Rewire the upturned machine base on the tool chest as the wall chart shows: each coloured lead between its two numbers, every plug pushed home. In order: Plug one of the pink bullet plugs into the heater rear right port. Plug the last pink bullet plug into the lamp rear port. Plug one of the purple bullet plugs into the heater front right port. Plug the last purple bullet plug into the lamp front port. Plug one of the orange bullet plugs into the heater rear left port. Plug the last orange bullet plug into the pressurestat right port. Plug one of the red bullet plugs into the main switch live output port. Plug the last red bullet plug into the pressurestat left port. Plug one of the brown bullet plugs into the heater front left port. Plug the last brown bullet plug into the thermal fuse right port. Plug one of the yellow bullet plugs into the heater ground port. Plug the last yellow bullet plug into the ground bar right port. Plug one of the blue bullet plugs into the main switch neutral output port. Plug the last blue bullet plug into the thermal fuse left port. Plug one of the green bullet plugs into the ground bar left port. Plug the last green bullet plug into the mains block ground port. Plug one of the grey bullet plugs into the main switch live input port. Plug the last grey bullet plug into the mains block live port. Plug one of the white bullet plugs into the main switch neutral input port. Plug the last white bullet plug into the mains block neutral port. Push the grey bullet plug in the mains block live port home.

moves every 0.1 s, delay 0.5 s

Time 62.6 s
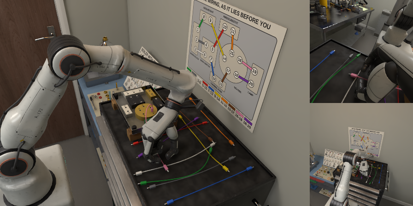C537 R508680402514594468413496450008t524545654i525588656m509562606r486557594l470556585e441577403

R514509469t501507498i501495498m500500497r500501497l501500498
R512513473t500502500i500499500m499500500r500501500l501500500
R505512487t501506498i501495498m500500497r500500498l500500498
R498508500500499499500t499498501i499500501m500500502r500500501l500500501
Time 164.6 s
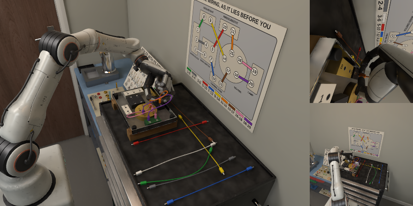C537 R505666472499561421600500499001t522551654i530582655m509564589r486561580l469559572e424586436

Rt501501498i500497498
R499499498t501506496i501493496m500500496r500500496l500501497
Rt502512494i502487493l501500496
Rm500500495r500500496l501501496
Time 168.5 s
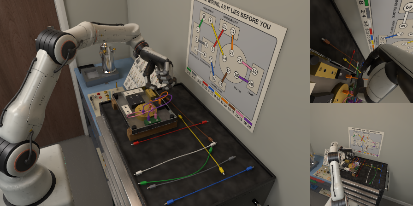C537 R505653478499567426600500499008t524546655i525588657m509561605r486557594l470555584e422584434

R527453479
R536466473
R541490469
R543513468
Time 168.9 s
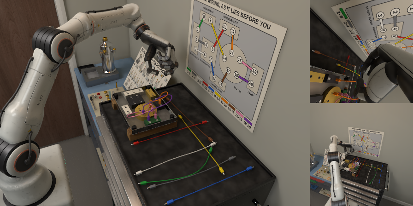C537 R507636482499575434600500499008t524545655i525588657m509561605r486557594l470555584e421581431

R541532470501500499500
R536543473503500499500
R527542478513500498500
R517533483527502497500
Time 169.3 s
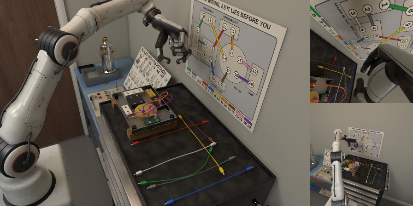C537 R520619473499576435600500499008t524545655i525588657m509561605r486557594l470555584e426582429

R510523486536505496500
R506519490539510495500
R504519492538515493500
R503520492536520491500
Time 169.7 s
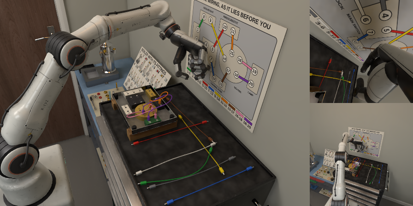C537 R538634462498578437600501498008t524545655i525588657m509562605r486557594l470555584e433583425

R502522493528525491500
R502525494517531492500
R503528496509535494500
R503530497504537496500
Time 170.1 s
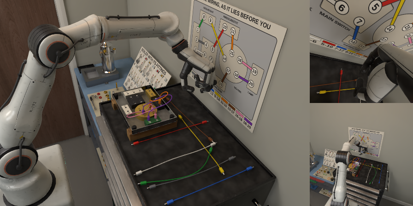C537 R543646459498598483599500487008t524545655i525588657m509562605r486557594l470555584e429572409

R503533497503538495500
R502536498504534490500
R500538498505528487500
R498538498505516489500
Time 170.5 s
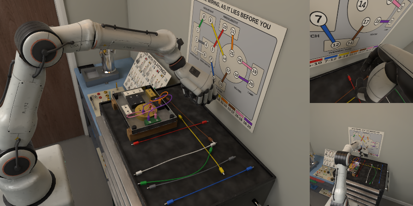C537 R545655458511598516585498448008t524545655i525588657m509562605r486557594l470555584e424568403

R498531499503506493500
R498517498
R499505499500500499500
hold
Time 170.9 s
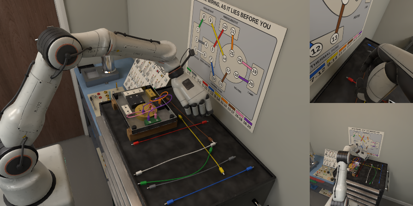C537 R548670457530594513547497412008t524545655i525588657m509562605r486557594l470555584e432576413

hold
R509503501t500501500i500499500
R518507503t500503499i500497499m500500499r500500498l500501499
R515511502t500502500i500498500m500501500r500500499l500501500
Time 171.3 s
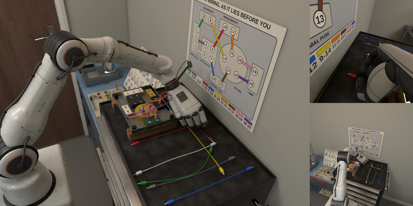C537 R548680457540591513537497407008t524545655i525588657m509562605r486557594l470555584e435580417

R506510501t500502499i500498499
R501507500t500500501i500499500m500500501r500500501l500500501
R499505499t500501500i500498499r499500500
R499503499t501503499i501496498m500500497r500500497l500500498
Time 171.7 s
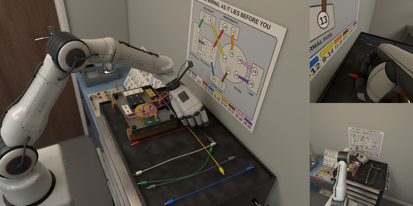C537 R551681458540591513538496407007t524546655i525588657m509562605r486557594l470555584e436581418

Rt500500501i500499500m499500500r499500500l501500500
Rt499499501i500501501m500500501r500500501
Rt499500501i500499501
Rt499503501i500495500
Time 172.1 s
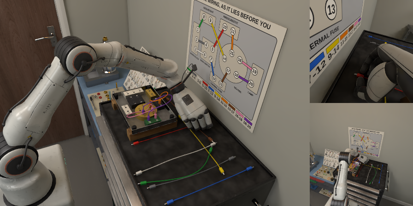C537 R554685459540591513538496407005t524548654i525586656m509562605r486557593l470556584e440585420

hold
Rt499504501i500495500
Rt499503501i500498500
Rt499500500i500498499r500500499
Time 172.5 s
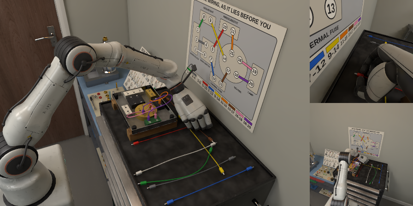C537 R554686459540591513538497407002t525550653i525585656m509561605r486557593l470556584e440585420

Rt500502498i501496497m500500497r500501497l500500497
Rt500503498i501494497m500499495r500500496
Ri501495497r500500496l501500496
R499497498t500505499i501496498m500500495r500500496l501501496
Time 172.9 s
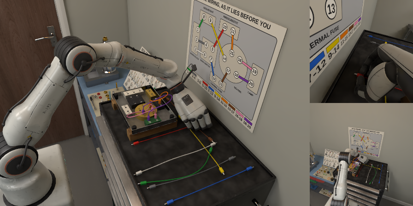C537 R554686459540591513538497407000t525552654i526581657m509561605r486557594l470556584e440585420

R499493498m500500495r500500496
R500489498t500504499i500497499r500501496l501501497
R499487498t500502500i500498500m500500496r500501496l500501497
R499485499t500501500m500501497l500501497
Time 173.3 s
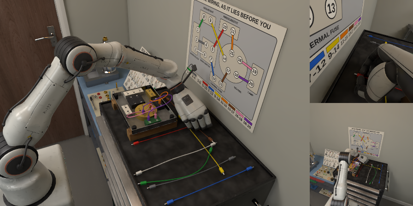C537 R554686459540591513538497407000t525552653i526579656m509561602r486557591l470556582e440585420

R499485499m500502498r499502498
R500489499
Rm500501501r500501500l500500501
Rt500503499r500500501
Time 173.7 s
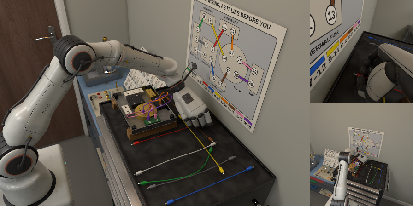C537 R555683458540591513538496407000t525552654i526579656m509561596r486558586l470557577e439584420

hold
R498496499
R496482495500498501500
R493465491499494503500m500500501r500500501l501499501
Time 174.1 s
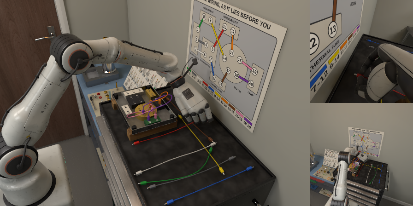C537 R554678458540591513538496407000t525552654i526579657m510563593r486559583l469558575e438582418

R491452487497489506500t501503499
R490448486496485508500i501497499r500501500l501500500
R487445484495482509500t501504498i501496498m500500499r500501498l500501499
R482446482493479510500m500500498r500501497l500501498
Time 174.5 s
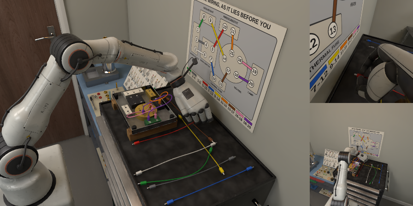C537 R554677458540591513538496408000t524552654i526579657m510563594r486559584l469558576e438582418

R476451480491477511500i500495498m500501496r499501497l500501497
R471456478490476511500t500505498r499501497
R466460477489474510500t501505498m500501497r500501497l500501498
R464464477487473509500r500501498
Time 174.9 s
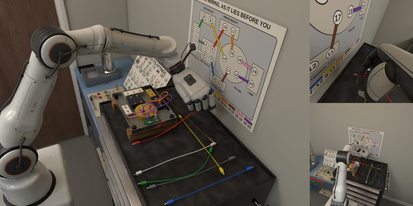C537 R550656453529595515555496417000t525552654i526579657m510563595r486559585l470558577e430573410

R464463477485472507500
R469462480484472506500
R487460490483470505500
R510464503483470504500
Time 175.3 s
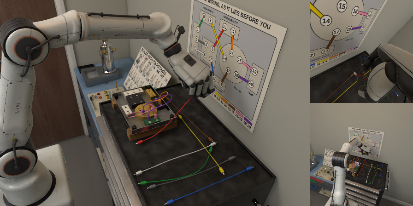C537 R537636444510599508581497442000t525553654i526579657m510564591r485560581l469559574e417564398

R533479516482469502500
R544494526482470499500
R540501538483470496500
R528501548485470494500
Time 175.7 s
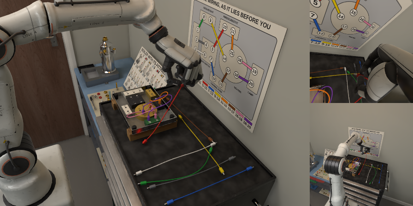C537 R523619434501599487598496482000t525552654i526579657m510564590r486561580l469559573e403559388

R511500554486470491500
R499500556488471489500
R491500559489471489500
R489502558491473489500
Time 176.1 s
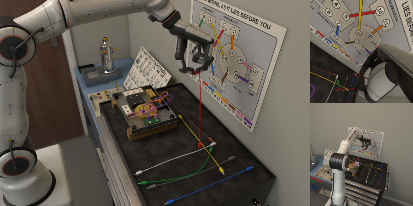C537 R538611441512592463596500529000t525553654i526579657m510564590r486561580l469559573e412561393

R487505557493475489500
R486508553495477489500
R486511547496480491500
R487512540498484493500
